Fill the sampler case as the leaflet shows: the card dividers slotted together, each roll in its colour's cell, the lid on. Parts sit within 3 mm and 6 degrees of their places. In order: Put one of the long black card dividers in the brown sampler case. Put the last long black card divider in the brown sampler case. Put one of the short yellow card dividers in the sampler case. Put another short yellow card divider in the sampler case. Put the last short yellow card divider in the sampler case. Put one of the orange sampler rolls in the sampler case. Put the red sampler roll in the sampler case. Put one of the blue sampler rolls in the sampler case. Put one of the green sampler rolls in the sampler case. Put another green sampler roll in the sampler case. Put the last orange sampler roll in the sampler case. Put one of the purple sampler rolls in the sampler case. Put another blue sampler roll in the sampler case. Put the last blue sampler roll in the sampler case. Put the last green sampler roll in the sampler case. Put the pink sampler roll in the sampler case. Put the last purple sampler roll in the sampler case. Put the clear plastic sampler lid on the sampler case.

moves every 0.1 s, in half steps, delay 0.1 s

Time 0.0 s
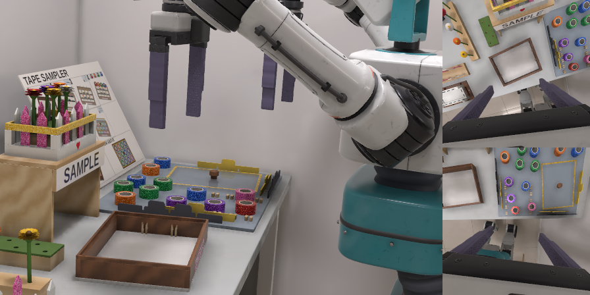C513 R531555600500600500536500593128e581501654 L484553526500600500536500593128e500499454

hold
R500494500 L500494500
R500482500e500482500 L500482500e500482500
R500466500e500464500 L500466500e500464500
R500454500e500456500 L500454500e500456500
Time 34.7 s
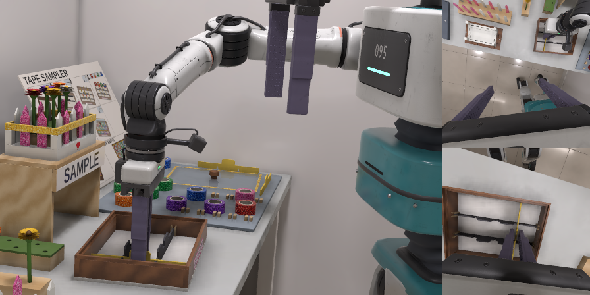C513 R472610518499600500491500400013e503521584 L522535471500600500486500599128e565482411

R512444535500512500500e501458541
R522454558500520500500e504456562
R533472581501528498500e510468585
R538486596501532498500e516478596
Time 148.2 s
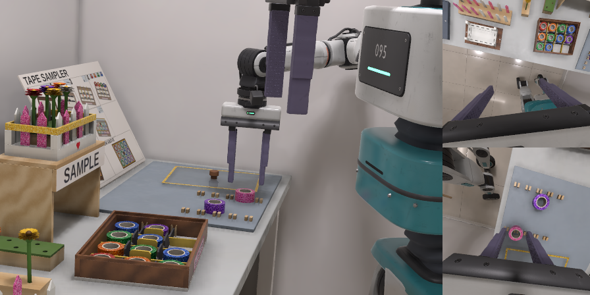C513 R519604622500600500400500510057e580528665 L522535471500600500486500599128e566481411

R498526499
R498528499
R500524500
R500514500
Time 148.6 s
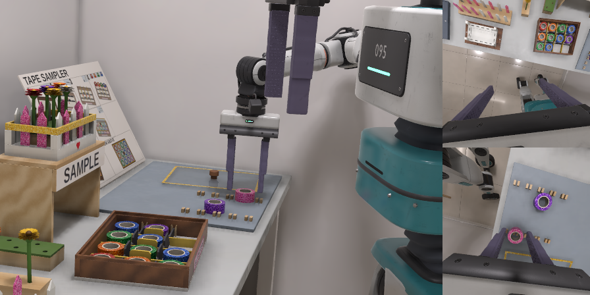C513 R519609622500600500400500510057e578528665 L522535471500600500486500599128e566481411

hold
hold
R500500500500500500480
hold
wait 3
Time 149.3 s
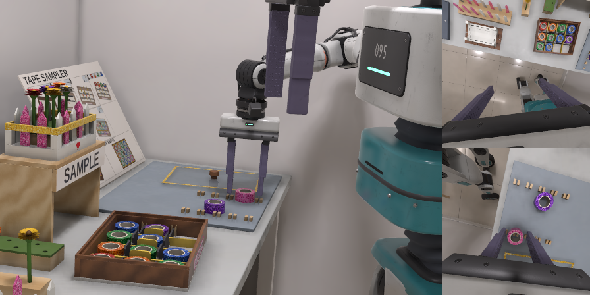C513 R519610622500600500400500510043e578528665 L522535471500600500486500599128e566481411

hold
R500496500
R500476500500500500494
R499454497500502500500
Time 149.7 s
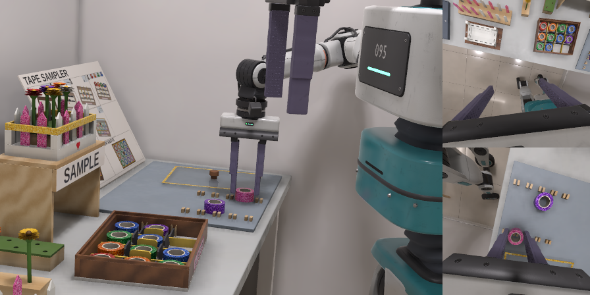C513 R519608622500600500400500510041e579528665 L522535471500600500486500599128e566481411

R491440479500508500500
R482440457500514500500
R470458433501520498500
R461478412501526498500
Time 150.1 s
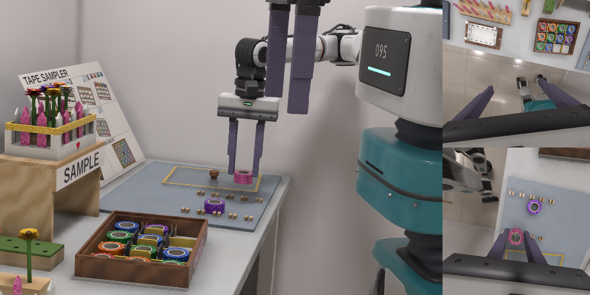C513 R515596613500600500402500520041e569525665 L523535471500600500486500599128e566481411

R458488404498530499500
R457490402497532501500e387460458
R459494402497532501500
R456498403499530502500
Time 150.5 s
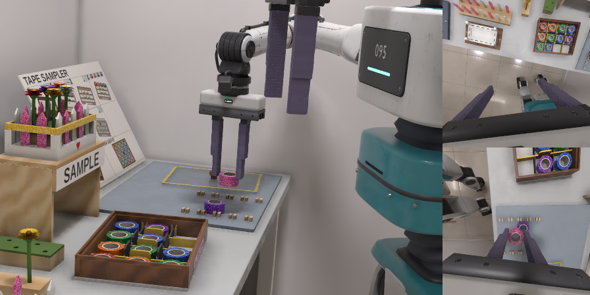C513 R506594592500600500409500542041e543516656 L523535471500600500486500599128e566481411

R457504402498530499500
R459506402498530499500
R459512402497530501500
R458514404499530502500e429490417
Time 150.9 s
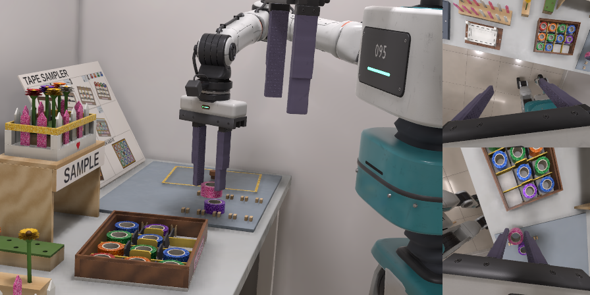C513 R496595571501600500421500561041e523513639 L522535471500600500486500599128e566481411

R460516409499530502500
R462516415499528502500
R472512435497520501500
R480506458497512501500
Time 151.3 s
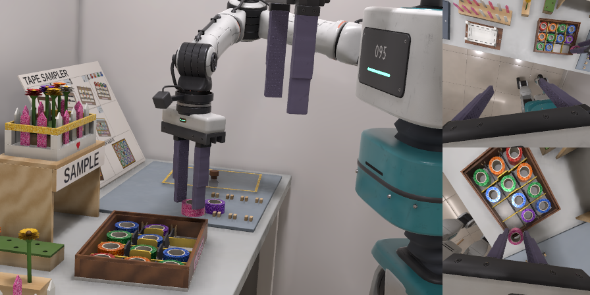C513 R489598553501600501434500576041e511513622 L522535471500600500486500599128e566482411

R490504481497506501500
hold
R500500500
hold
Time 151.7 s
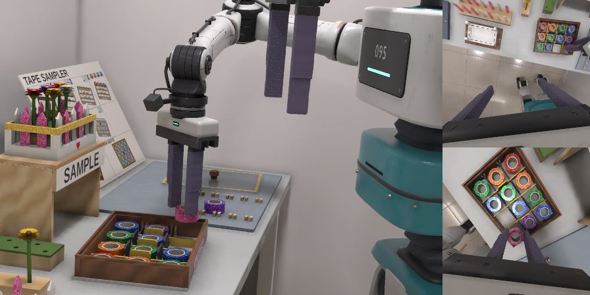C513 R487599550500600499437501577041e510514620 L522535471500600500486500599128e566482411

R500502500
R502516501502500501500
R504530501
R502534501
R500532500
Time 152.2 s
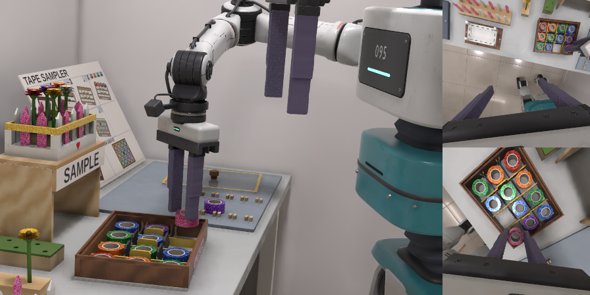C513 R488603550500600500437500577041e509516619 L522535471500600500486500599128e566482411

R500528500
R502522501500500500510
R500510500500500500506
R500504500
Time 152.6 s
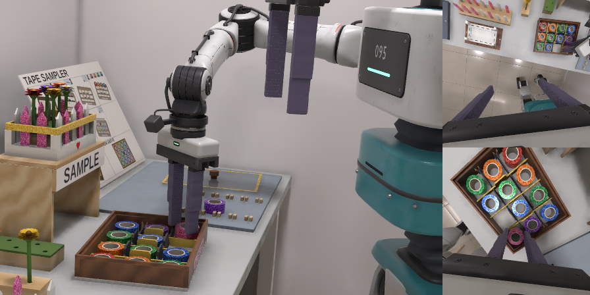C513 R488609550500600500437500577041e509519618 L522535471500600500486500599128e566482411

hold
R500496500e501490503
R500478500
R502460505
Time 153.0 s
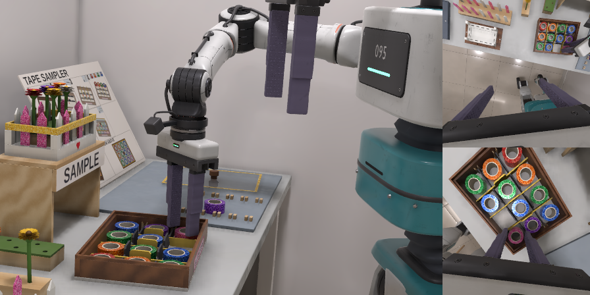C513 R488608550500600500437500577047e509517618 L522535471500600500486500599128e566481411

R507456531500504500500
R516462558500510500509
R523474578500512500500
R527486590500512500500e553494579
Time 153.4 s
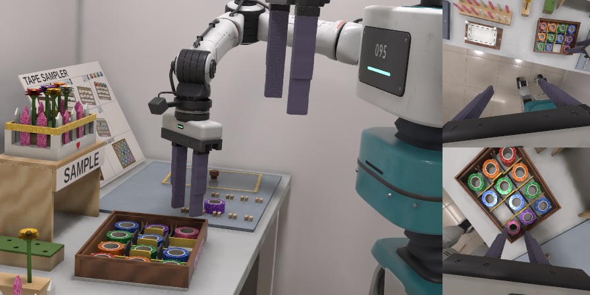C513 R490599559500600500440500580047e516514630 L522535471500600500486500599128e566481411

R526496594500514500500e560500577
R527502592501514498500e565506575
R527510592501514498500e568514567
R527516592503514499500
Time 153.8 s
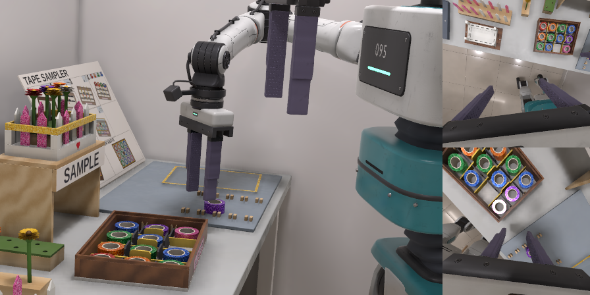C513 R496599579500600499449500586056e531515647 L522535471500600500486500599128e566481411

R527518586503514499500
R524518576502512501500
R516514558500508500500
R509510538501504498500
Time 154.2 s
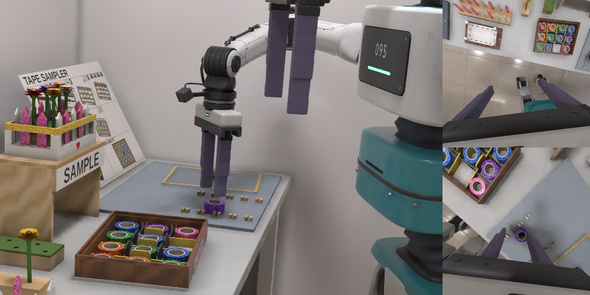C513 R502602597499600500457500590056e546519657 L522535471500600500486500599128e566481411

R504506519
hold
hold
hold
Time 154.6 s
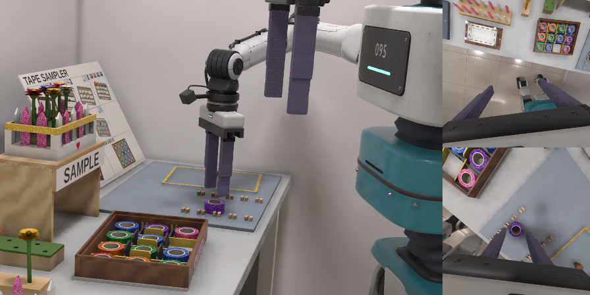C513 R503603600500600500458500591056e547520658 L522535471500600500486500599128e566481411

hold
R498514499500502500500
R497528497
R499530497
R500524500
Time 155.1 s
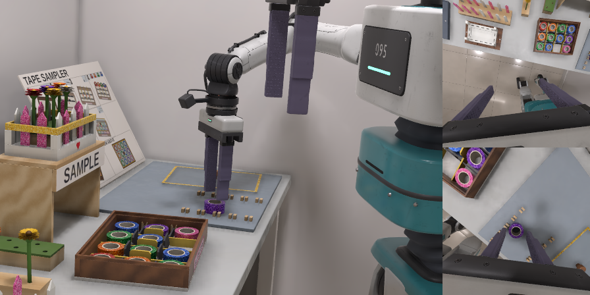C513 R502607600500600500459500591056e546521657 L522535471500600500486500599128e566481411

R500514500
hold
hold
R500498500499500502480
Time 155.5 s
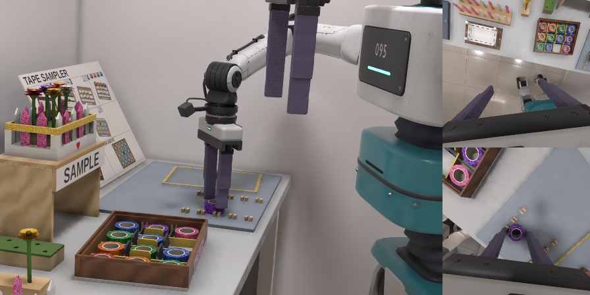C513 R502610600500600500459500591056e545521657 L522535471500600500486500599128e566481411

hold
hold
hold
hold
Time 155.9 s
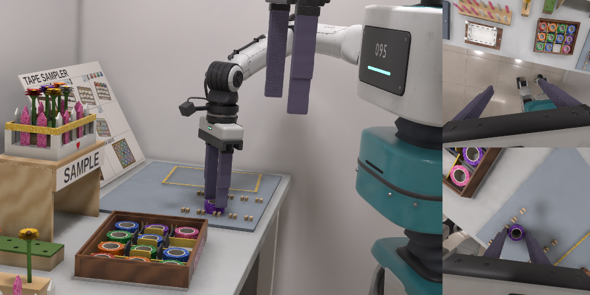C513 R502610600499600500459500591043e546521657 L522535471500600500486500599128e566481411

hold
R500498500
R500478500
R499456497
R496442481501504498500
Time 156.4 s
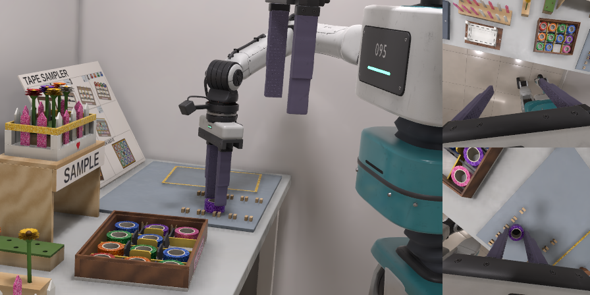C513 R502606600499600500459500591042e547520658 L522535471500600500486500599128e566481411

R492438460501510498500e467474481
R485456434500516500500e443470465
R479478410500522500500e420472445
R476490401500524500500e412474429
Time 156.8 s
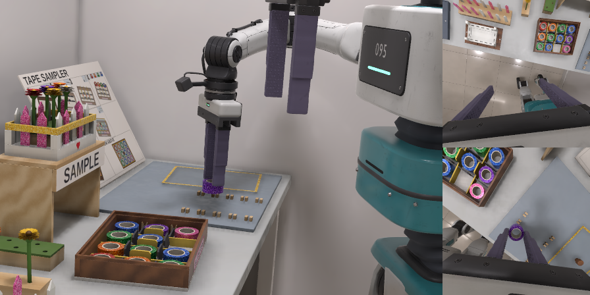C513 R500596589499600500468499595042e535515650 L523535471500600500486500599128e566481411

R477494399498524499500e421476426
R479498400498524499500
R478502401497524501500
R479508400497524501500
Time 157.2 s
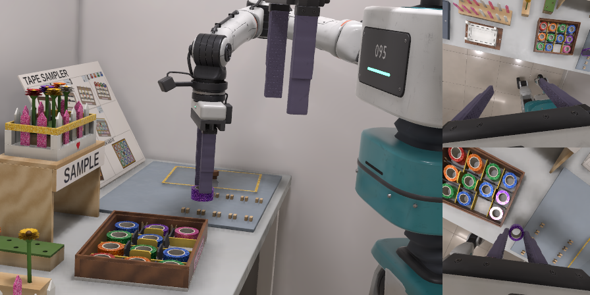C513 R495595567500600501486499599042e518511633 L522535471500600500486500599128e566482411

R478514401497524501500
R479516406499522502500
R481516416499520502500e466504422
R486512437497516501500e478502440
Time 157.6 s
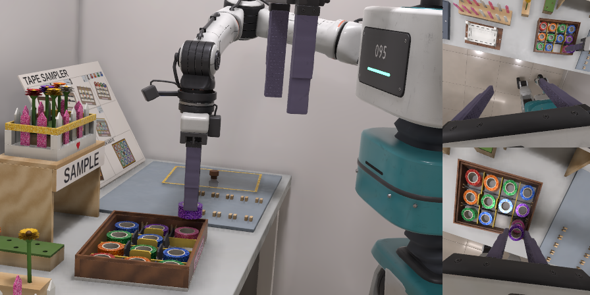C513 R490598546500600501503499600042e508512613 L522535471500600500486500599128e566481411

R490508460497510501500
R495504481
hold
R500500500500500500500
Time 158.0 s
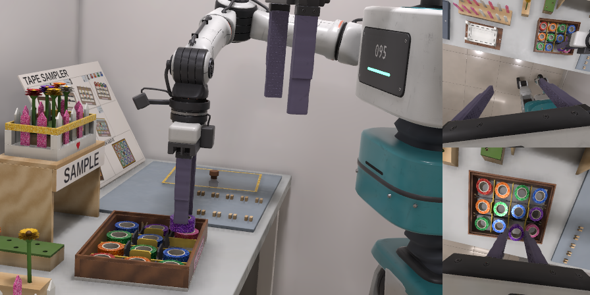C513 R488599538500600500510500600042e506513608 L522535471500600500486500599128e566482411

hold
R500502500
R502514501
R502530501
R502536501
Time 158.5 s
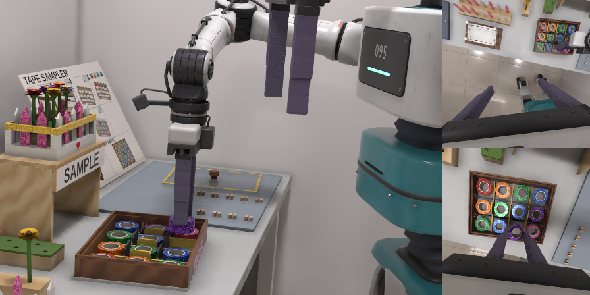C513 R488601538500600500510500600042e506514608 L523535471500600500486500599128e566482411

R500534500
R499528502
R499522502500500500510
R500510500500500500505
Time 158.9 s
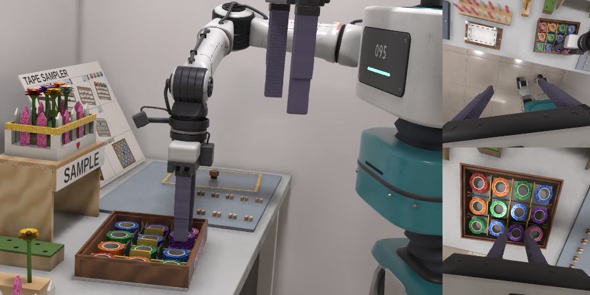C513 R489608538500600500510500600042e505518607 L522535471500600500486500599128e566482411

hold
R500500500
hold
hold
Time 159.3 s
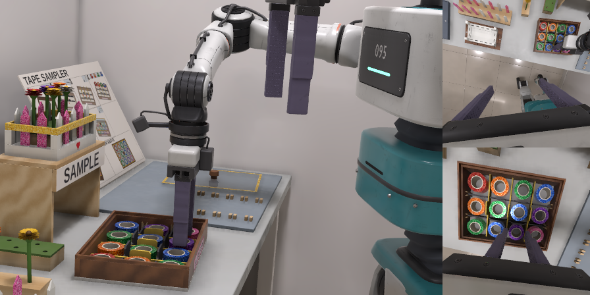C513 R489609538500600500510500600047e505518607 L522535471500600500486500599128e566482411

R500496500
R502476501
R502454507500502500500
R503452536500514500500e514468536
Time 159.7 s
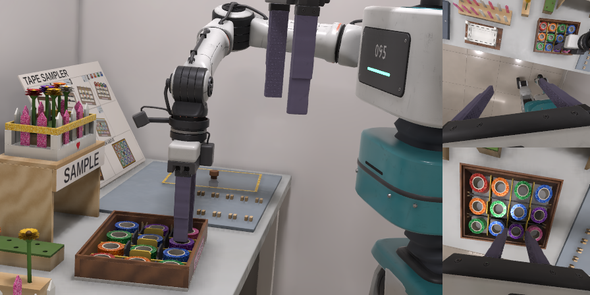C513 R489604539500600500511500599047e506516609 L522535471500600500486500599128e566482411

R506464569500526500500
R508476591500532500500
R510484601501536498500
R509488604501538498500
